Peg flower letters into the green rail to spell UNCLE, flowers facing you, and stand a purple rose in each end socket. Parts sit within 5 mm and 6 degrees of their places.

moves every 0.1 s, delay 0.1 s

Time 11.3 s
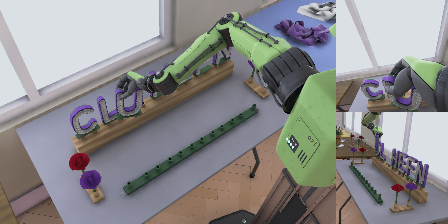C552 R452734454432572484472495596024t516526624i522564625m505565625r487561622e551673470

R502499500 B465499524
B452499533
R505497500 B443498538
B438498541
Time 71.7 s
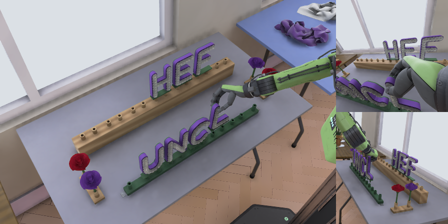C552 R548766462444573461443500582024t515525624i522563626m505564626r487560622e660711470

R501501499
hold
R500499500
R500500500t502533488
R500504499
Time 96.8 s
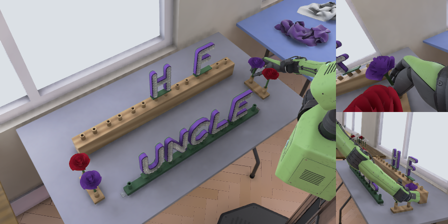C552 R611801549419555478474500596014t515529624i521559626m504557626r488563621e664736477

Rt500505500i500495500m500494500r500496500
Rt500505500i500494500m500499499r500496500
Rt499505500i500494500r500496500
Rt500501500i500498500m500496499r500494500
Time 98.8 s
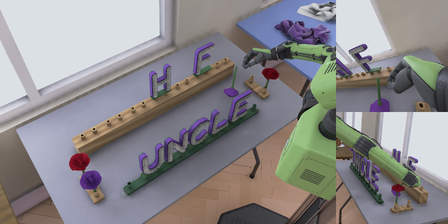C552 R590784541430557456449504586000t515540623i521550624m504548624r488550621e662720485

R458497464499491500500t501507498i499495499m500498500
R460496462500492500500t501509497i500494498m500498499
R461495461500493500500t501510497i500493497
R463492459500494499500i499493497
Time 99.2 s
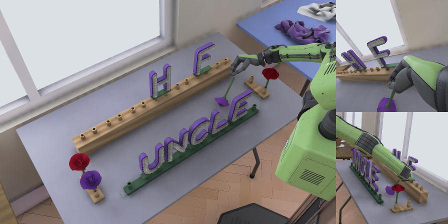C552 R575783528435556449440504580000t515541623i521550625m504547624r487550621e661717487

R467492460500494499500t501506498i499495498m501500500
R474492467501495500500t500499500i499499500m500502501
R483495476501497500500i500499500
R491497487
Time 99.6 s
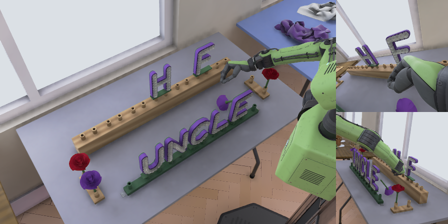C552 R562780513440557445435504576000t515540623i521550625m504549624r487550621e659713488

hold
Rt501504499i500497499m500499500
Rt502509498i499494498m501498499
Rt502512496i499493497m501497498
Rt501503499i500497499m500499500
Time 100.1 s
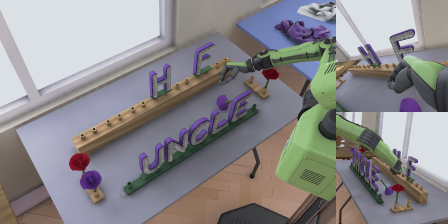C552 R561779511440558444434504575000t515540623i521550625m504549624r487550621e659712489

R500502502501501499500t501500500i500500499m500503501r500503501
R500505505503503498500t500490501i501511501m499511501r500510501
R500510508507506496500t500480501i501518501m500522501r500521501
R501514512510510494500t500478501i500520501m500524501r500524500
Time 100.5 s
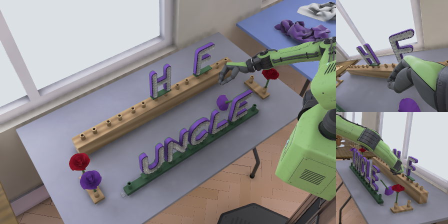C552 R561781512440560448437503577004t515536624i521555625m504555625r487556622e659713489

R502516514511512492500i500519499m500518500r500517499
R504515514511513492500t500492500r500509499
R506513513512513492500
R508512513512513492500i500502500
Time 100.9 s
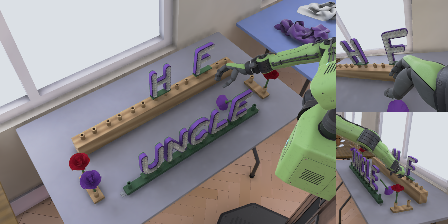C552 R562787519440573468450497587044t515517624i521577625m504576625r487577621e660714488

R510510512512513492500m500501500
R511508512512513492500
R512506511512513491500
R513505511511513491500
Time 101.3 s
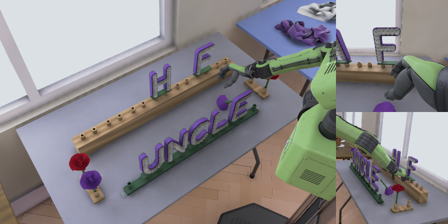C552 R566791524444582489464488593047t515516624i521578625m504577625r487578621e661717487

R515503510511513491500
R516501510510513491500
R517500510510514490500
R518498510509514490500
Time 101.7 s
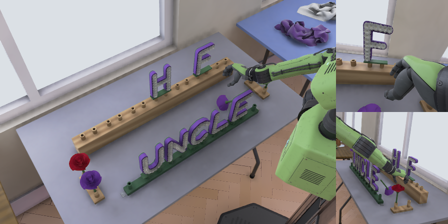C552 R573793529456589511480478595047t515516624i521577625m504577625r487578621e663722484

R518498509508514489500
R519497509507514488500
R520497508506514488500
R521497507504514488500
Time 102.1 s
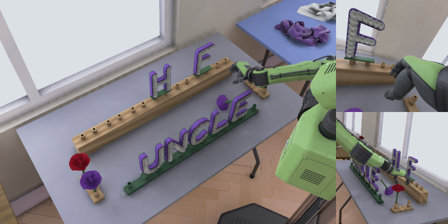C552 R582792534477593530496468595047t515516624i521577625m504577625r487578621e663733480

R521498506502515488500
R521499504501515488500
R522500503499515487500
R523501502498514487500
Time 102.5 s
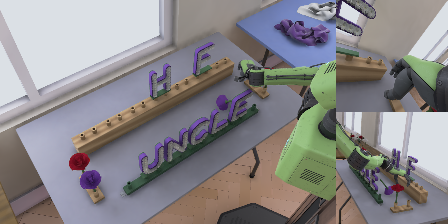C552 R591792536497594535508466594047t515516624i521577625m504577625r487578621e661739478

R521502501497513489500
R517502501498510491500
R511501500498506494500
hold
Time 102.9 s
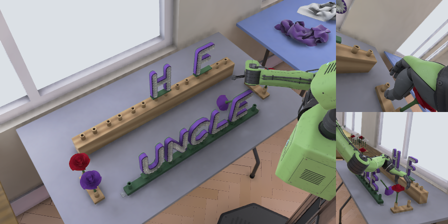C552 R600793536517594529520467592047t515516624i521577625m504577625r487578621e657746476

hold
hold
R500498500
R500494500e500495500
R500488500e500488500
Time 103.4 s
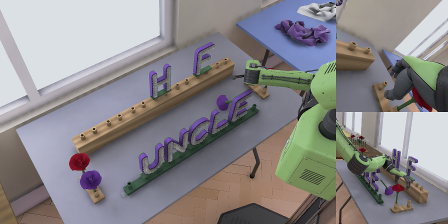C552 R601793536521594528521468592047t515516624i521577625m504577625r487578621e657746476

R500481500e500482500
R500476499e500478500
R500472500e500475501
R501471500e500474502
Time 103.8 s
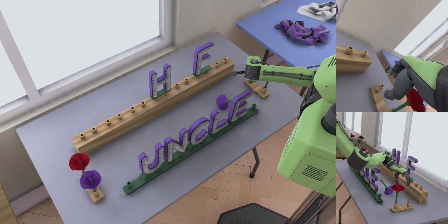C552 R601784536521594528521467592047t515516624i521577625m504577625r487578621e657736476

R501472500e500475501
R501475500e500476500
R500477500499500501500e500477500
R500476500e500477500
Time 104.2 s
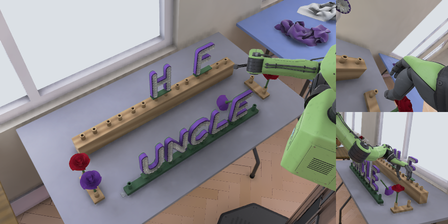C552 R601774536521593529521467592047t515516624i521577625m504577625r487578621e657729476

R501476500e500477500
R501475500e500476500
R501476500e500476500
R500475500e500476500
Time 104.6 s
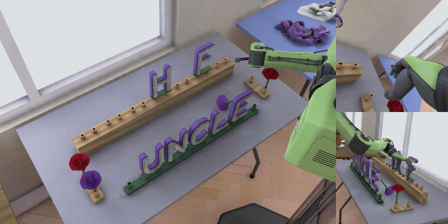C552 R601763536521593529521467592047t515516624i521577625m504577625r487578621e656716476

R500474500e500476501
R501475499e500476500
R501478500e501477499
R501484500e501481498
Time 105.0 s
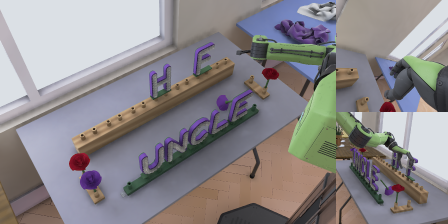C552 R601755536521593529521467592047t515516624i521577625m504577625r487578621e656709476

R500491500
hold
hold
hold
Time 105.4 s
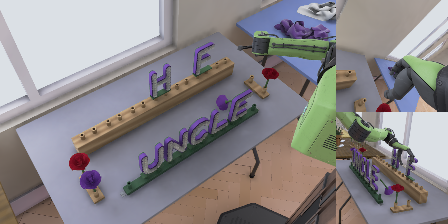C552 R601750536520594528521468592047t515516624i521577625m504577625r487578621e657704476

hold
hold
B500500504
B500500515
B500500533
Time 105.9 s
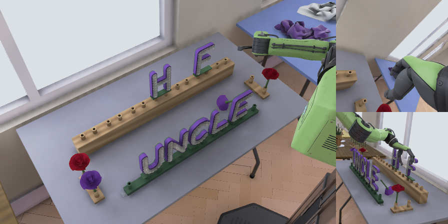C552 R600750536520594528521468592047t515516624i521577625m504577625r487578621e655704476

B500500550
R498499499 B500500563
R498499499 B500500569
B500500569
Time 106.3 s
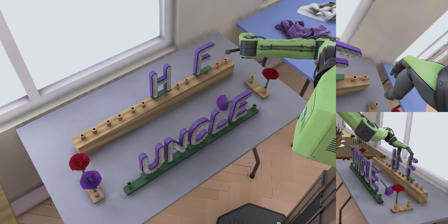C552 R580750533516594531509468594047t515516624i521577625m504577625r487578621e642704480

B500500563
B500500551
B500500536
B501500518
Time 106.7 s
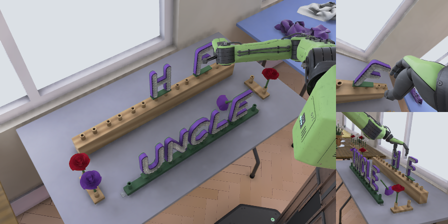C552 R548750522510594533491468594047t515516624i521577625m504577625r487578621e619704483

R501500500 B508500511
R502500501 B522500518
R498500500 B536501533
B545502543
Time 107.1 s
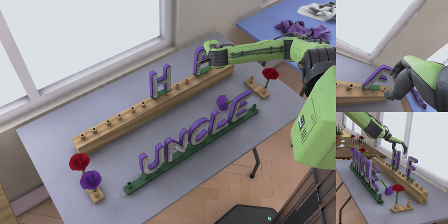C552 R541750520509594534488467594047t515516624i521577625m504577625r487578621e613704483

B543502541
R498500499 B531501529
B514500512
R511497501
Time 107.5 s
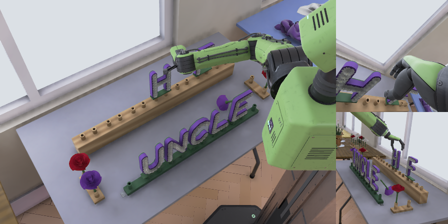C552 R503751511506594534477468592047t515516624i521577625m504577625r487578621e582704483

hold
hold
hold
hold
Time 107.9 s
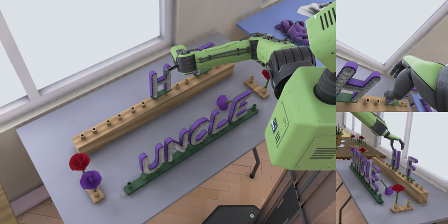C552 R508750512505594534478467592047t515516624i521577625m504577625r487578621e583704483

hold
hold
hold
hold
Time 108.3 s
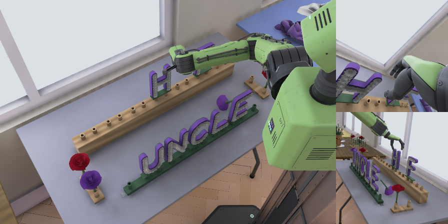C552 R507750512505594535477467592047t515516624i521577625m504577625r487578621e583704483

R499501500
R506506500499503498500
R515513500498506495500
R524522500497511492500
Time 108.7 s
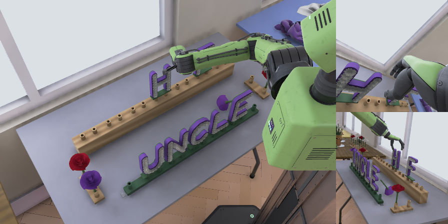C552 R507751512507594534478468592047t515516624i521577625m504577625r487578621e583704483

R530528501496514491500
R533531501496515490500
R534531501496515489500
R535530500496515488500
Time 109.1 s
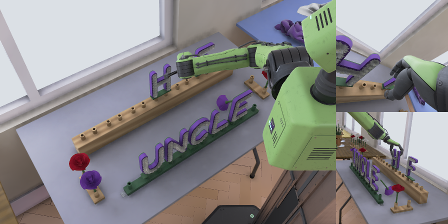C552 R519762512523594527492475596047t515516624i521577625m504577625r487578621e584710479

R535530500496515488500
R535530500496516489500
R534530500497516489500
R535530499497515489500
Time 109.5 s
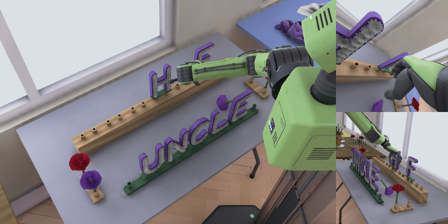C552 R536776511545589512512481597047t515516624i521577625m504577625r487578621e583718472

R536529498497515488500
R537529497497515488500
R537528497497515488500
R538527497497515489500
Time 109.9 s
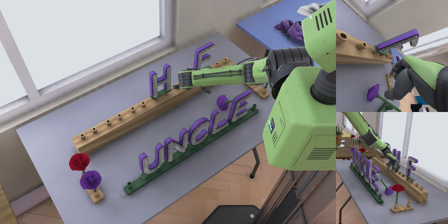C552 R550786509558581498528483594047t515516624i521577625m504577625r487578621e581722468

R537526496497515489500
R532521496498512491500
R523514497499508494500
R513507498500504497500
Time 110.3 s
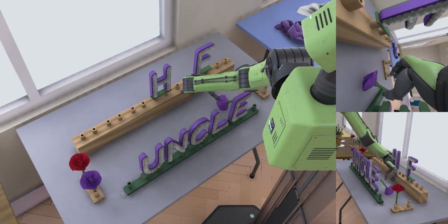C552 R565797507568571481544481588047t515516624i521577625m504577625r487578621e576726463

R504502499500502499500
hold
hold
hold
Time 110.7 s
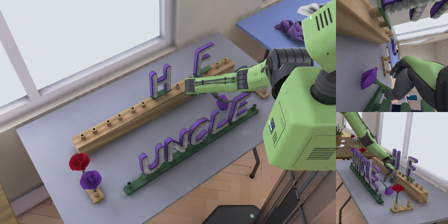C552 R568798506569569478547480586047t515516624i521577625m504577625r487578621e574726463

hold
R501500500
R501500501
hold
hold
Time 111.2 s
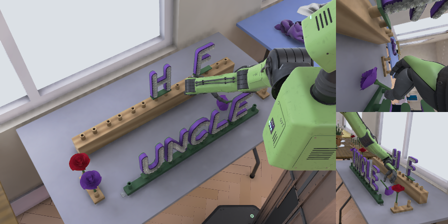C552 R568798507569569478547480586047t515516624i521577625m504577625r487578621e574726463

hold
R502500498500499500500
R504501496501498500500
R507504495501498501500
R508506496
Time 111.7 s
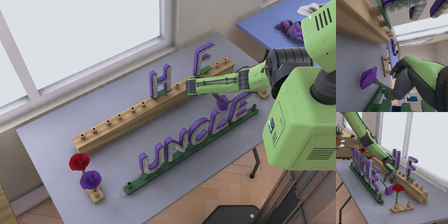C552 R570799506569570480545480587047t515516624i521577625m504577625r487578621e577726462

R509507496500499500500
R508508497
R508509497
R508509498
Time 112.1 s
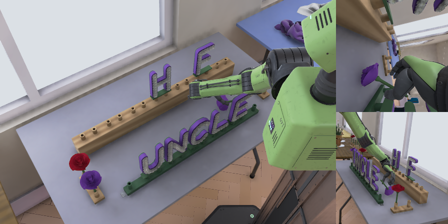C552 R573802504569570481545480587047t515516624i521577625m504577625r487578621e579727461

R507507498500500500500
R505505498
hold
hold
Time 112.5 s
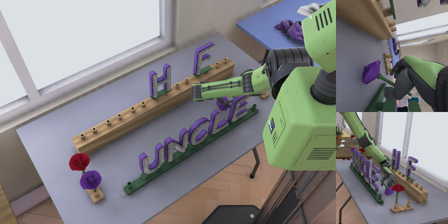C552 R575804504569570480545480587047t515516624i521577625m504577625r487578621e580728460

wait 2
Rt500505500i500496500m500496500r500496500
R500500500m500495500r500495500
Rt500505500i500496500m500495500r500495500
Rt500504500i500496500m500495500r500495500
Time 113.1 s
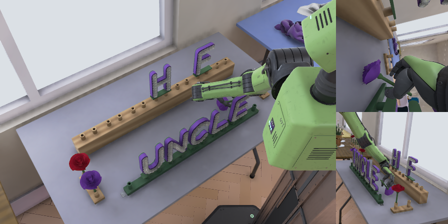C552 R575805504569570481545480587039t515520624i521574625m504574625r487574621e580728460

Rt500504500i500496500m500495500r500495500
Rt500504500i500496500m500495500r500495500
Rt500504500i500496500m500495500r500495500
Rt500504500i500496500m500495500r500495500
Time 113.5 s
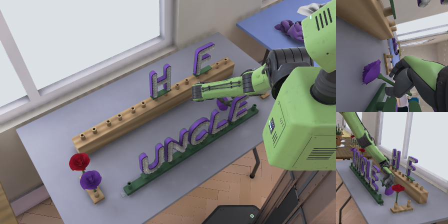C552 R575805504569570481545480587028t515525624i521569625m504567625r487568621e580728460

Rt500504500i500496500m500495500r500495500
Rt500505500i500496500m500495500r500495500
Rt500505500i500496500m500495500r500495500
Rt500505500i500496500m500495500r500495500
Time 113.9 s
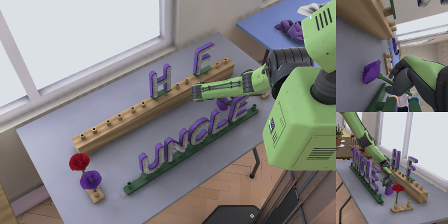C552 R575805504569570481545480587019t515529625i521565625m504562625r487562621e580728460

Rt500505500i500496500m500495500r500495500
Rt500505500i500496500m500495500r500495500
Rt500505500i500496500m500495500r500495500
Rt500501500i500496500m500494500r500495500
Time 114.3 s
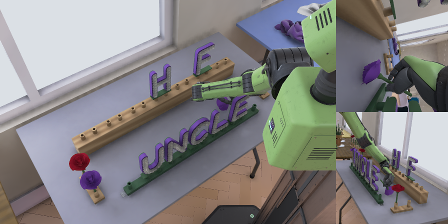C552 R575805504569570481545480587007t515535625i521559625m504555626r487555622e580728460

Ri500495500m500500499r500496500
Rt500504499i500499500m500498499r500497500
Rt501512497i499498499
Rt501517494i499496497m500496498
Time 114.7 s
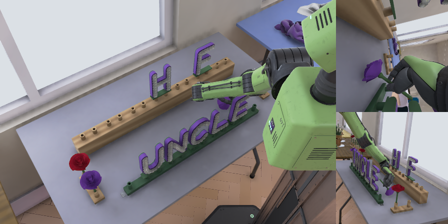C552 R575805504569570481545480587006t515535625i521557626m504554625r487552622e580728460

Rt501516494i499493497m501495497r501497499
Rt501514495i500491497m501494497
hold
Rm500498500
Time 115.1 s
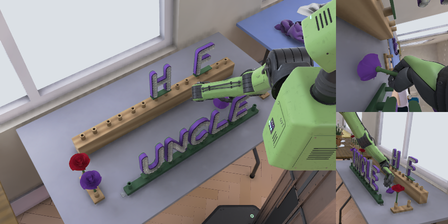C552 R575805504569570481545480587000t516545622i521555624m504551624r488549621e580728460

Rt499497503i500498501m500500502r499502501
hold
Rt499499502i500497501
Rt500501499i500498499m500499499
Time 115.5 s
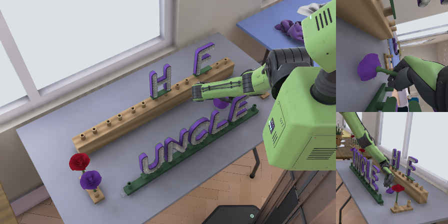C552 R575805504569570481545480587000t515542624i521554626m504551626r487551622e580728460

Rt500507497i499495498m500498498
hold
Rt500504499i500497499m500499500
hold
R499499500i500497499
R499497500
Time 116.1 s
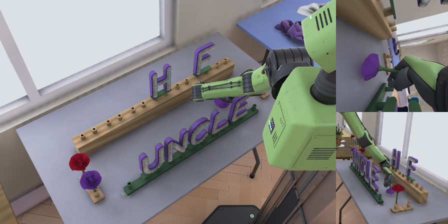C552 R575805504569570481545480587000t515543624i521554625m504550625r487551622e580728460

R498495500
R498495500
R498495500500500499500
R499496500
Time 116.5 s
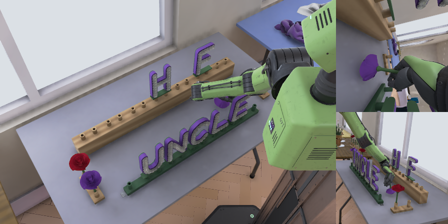C552 R575803504569570481545480587000t515543624i521554625m504550625r487551622e580728461

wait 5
R500500499
hold
hold
hold
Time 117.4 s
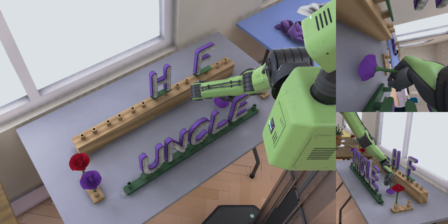C552 R574802504569569481544479587000t515543624i521554625m504550625r487551622e580727461

R499500500t500502499i500499499m500501499r500502500
R499500501t500494500i500505500m500508500r500508500
R498500502500500501500t500485500i500512500m500515500r500516501
R497500502t500483501i500513500m500515500r501512500
R496500503i500510500m500511500r500509499
